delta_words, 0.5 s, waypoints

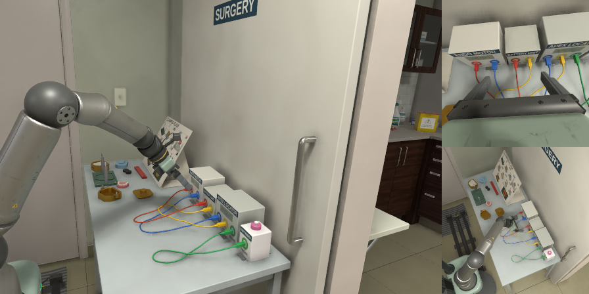R -119 400 1022, 57 77 28, 44 0 -90, 110. Camera 549, 1 25 97, 100 -5 0

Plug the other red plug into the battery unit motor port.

R left 1 up 1 near 1 tipaway 0
